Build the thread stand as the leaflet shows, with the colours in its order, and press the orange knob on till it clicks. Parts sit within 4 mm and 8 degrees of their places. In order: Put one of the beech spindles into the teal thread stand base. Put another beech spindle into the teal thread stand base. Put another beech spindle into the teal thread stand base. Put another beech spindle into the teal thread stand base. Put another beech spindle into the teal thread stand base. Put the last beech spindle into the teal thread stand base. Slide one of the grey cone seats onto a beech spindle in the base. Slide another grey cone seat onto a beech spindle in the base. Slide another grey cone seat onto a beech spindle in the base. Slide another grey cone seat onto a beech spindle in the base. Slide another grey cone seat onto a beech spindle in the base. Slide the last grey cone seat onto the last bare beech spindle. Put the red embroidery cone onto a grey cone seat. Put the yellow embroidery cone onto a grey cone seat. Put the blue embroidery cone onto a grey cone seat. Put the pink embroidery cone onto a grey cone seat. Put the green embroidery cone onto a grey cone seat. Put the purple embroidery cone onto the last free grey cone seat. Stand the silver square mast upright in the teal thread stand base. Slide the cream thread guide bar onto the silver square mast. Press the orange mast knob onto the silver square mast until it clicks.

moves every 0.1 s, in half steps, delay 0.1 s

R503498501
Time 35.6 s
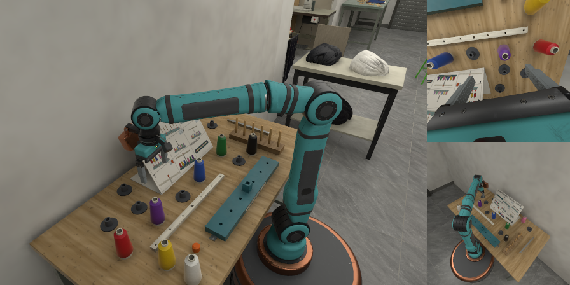C534 R456660436500600500457500410110

R504488505
R503476510
R505454533501502502500
R507436561
R512424590502504504500
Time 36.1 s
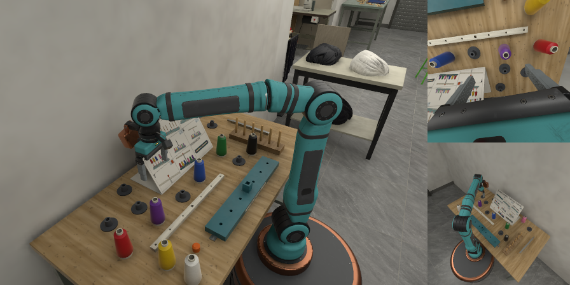C534 R456658436500600500457500410110

R514422607
R515424615502504504500
R514424621502504504500
R512424622502504504500
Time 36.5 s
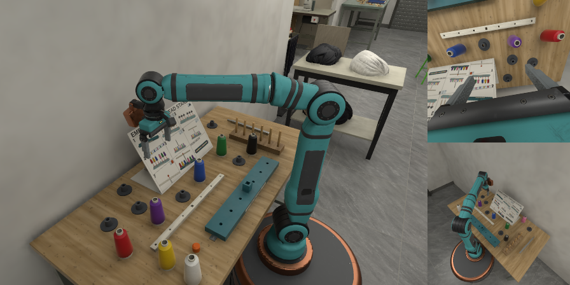C534 R457645454498600501455500411110

R513422620504504503500
R513422618504504503500
R513420618505506504500
R512418619
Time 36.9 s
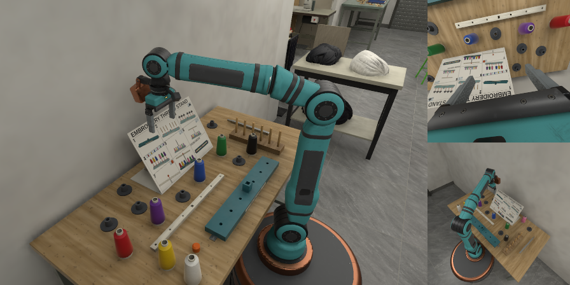C534 R459632474497600501453500412110

R512418617504504503500
R511418616504504502500
R511418614
R513422609
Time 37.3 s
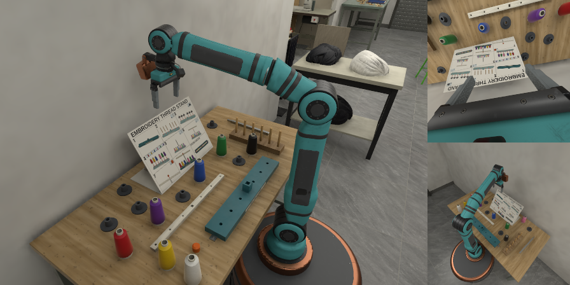C534 R461618494494600503451500413110

R512428598
R509440581
R507452561
R504468542
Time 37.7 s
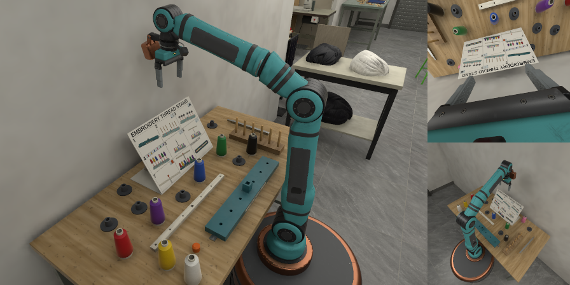C534 R463606512494600503450500414110

R503480524
R503488512
hold
hold
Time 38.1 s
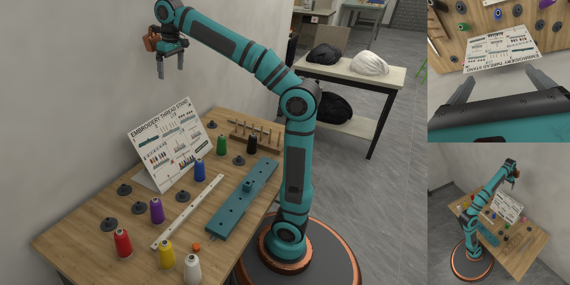C534 R463601518494600504450500413110

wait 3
R503498498
R505496497
hold
hold
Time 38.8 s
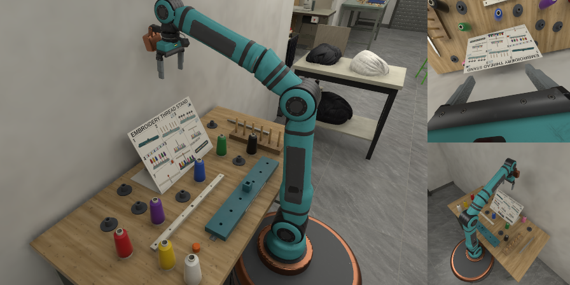C534 R463601518494600504450500414110

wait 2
E505510
E518534
E533563
E542581
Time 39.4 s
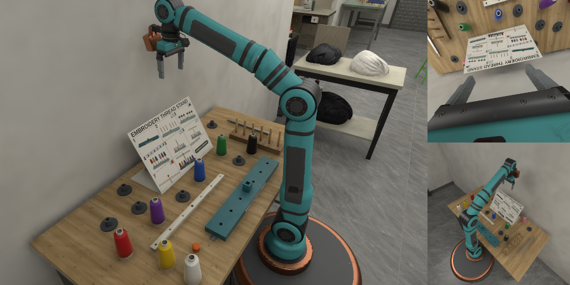C534 R463601517494600504450500414110

E539576
E526552
hold
hold
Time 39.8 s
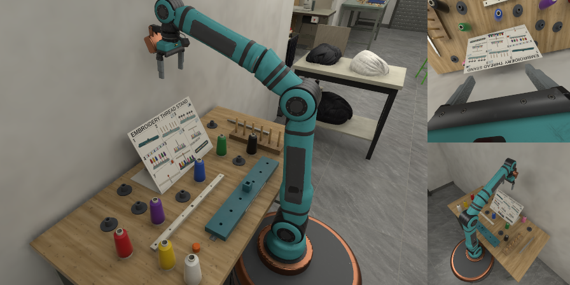C534 R463601517494600504450500414110

hold
hold
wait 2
B499501500
B494508500
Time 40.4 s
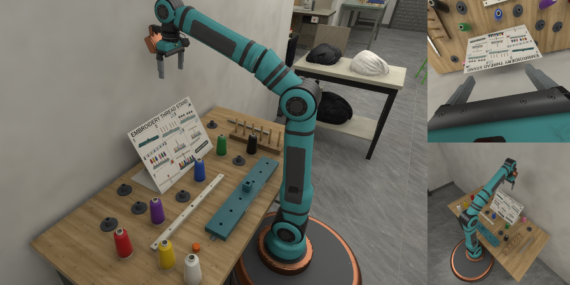C534 R463601517494600504450500414110

B486518500
B476530500
B468540500
B462548500
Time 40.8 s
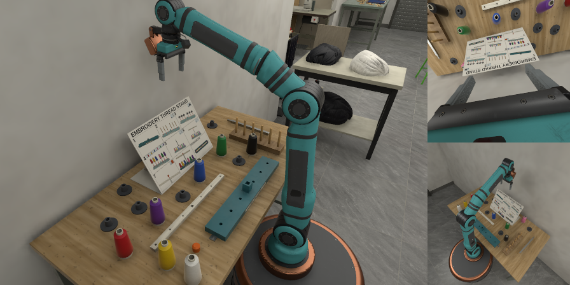C534 R465601510494600504450500414110

B460551500
B459551500
B462548500
B466543500
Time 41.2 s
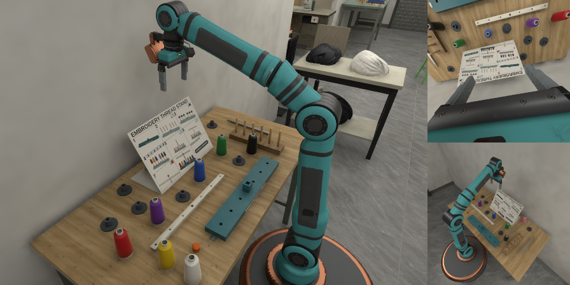C534 R470601489494600504450500413110

B473534500
B482523500
B492511500
hold
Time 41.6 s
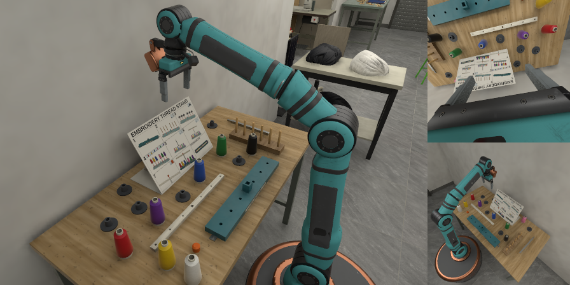C534 R475601467494600504450501414110

hold
hold
hold
hold
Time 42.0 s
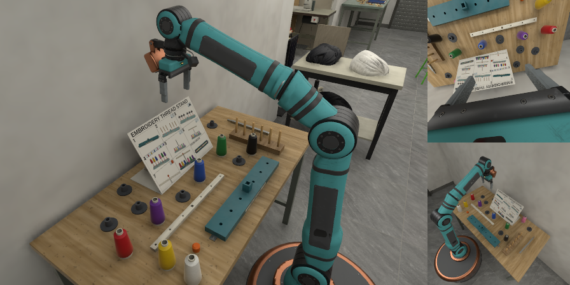C534 R474601467494600504450500414110

hold
R513506506
R528516516
R553532536
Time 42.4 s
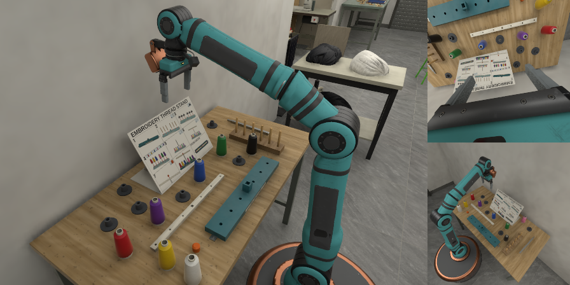C534 R475602468494600504450500414110

R576546551500500500497
R593558564
R600564569499500498487
R601566570
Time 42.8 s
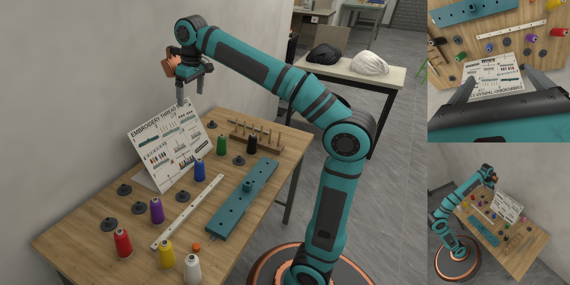C534 R488610476494600504450500414097

R602568572499500498487
R602568572501502497500
R602566572501502497487
R601566570
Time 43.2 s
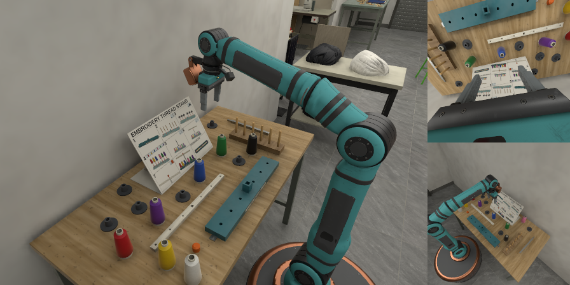C534 R505622489495600502449500414071

R602566570501500497487
R603566571501500497500
R603568571500500496487
R601568572
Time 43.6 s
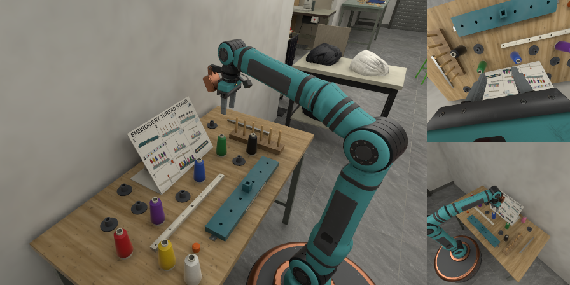C534 R522634501496600502449500414045

R603566571501500497490
R603566571501502497500
R603566571
R601566572
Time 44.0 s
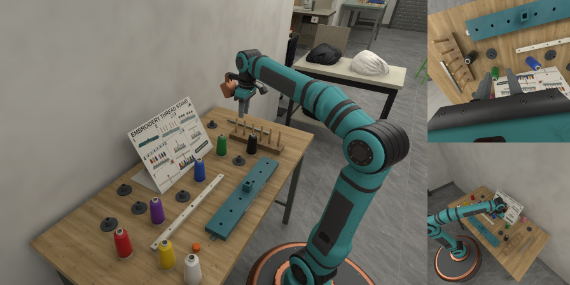C534 R540646514497600501449500414032

R603564573501500497500
R603564573500500496500
R603562573
R603564573
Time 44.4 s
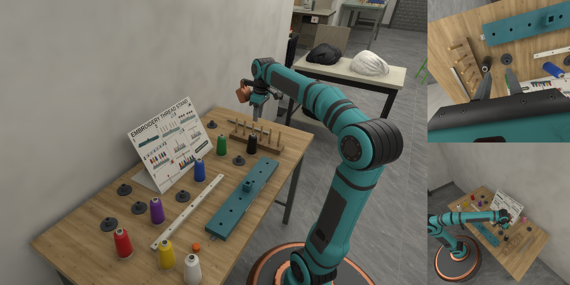C534 R557658526498600501448500414032

R603560573
R604560575501500497500
R601558574
R594558569
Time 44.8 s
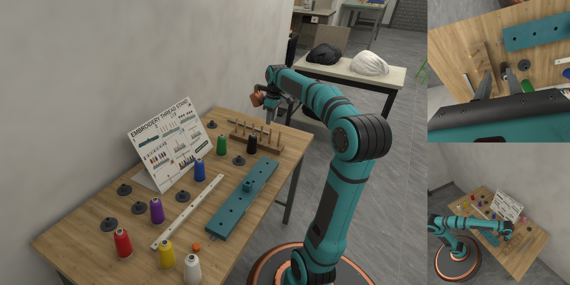C534 R572667538499600500448500414032

R581554561
R560548545
R542542531
R521530515
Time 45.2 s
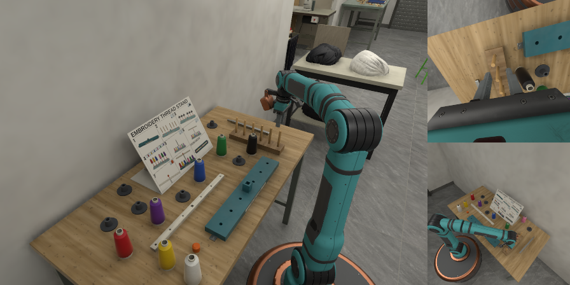C534 R588678549500600500448500414032

R510518505500500500500
R503508501
hold
R501498497
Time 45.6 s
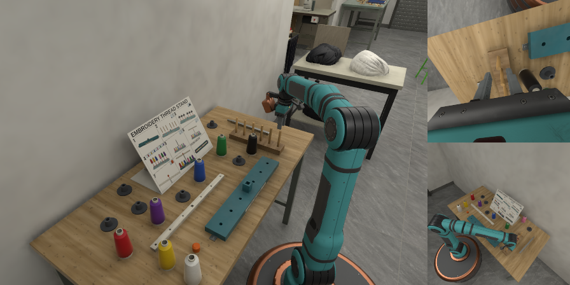C534 R590682551500600500448500414032

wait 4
R498496497
hold
hold
R501498497
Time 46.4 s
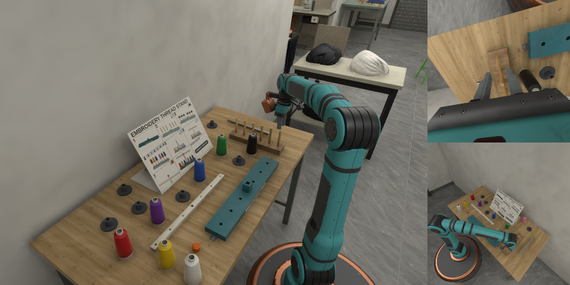C534 R589682551500600500448500414032

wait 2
R505512497
R507528496
R507548496
R503556498
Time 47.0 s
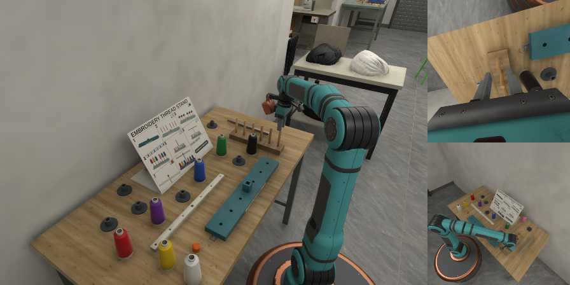C534 R590685551500600500448500414032

R502550496
R501536497
hold
hold
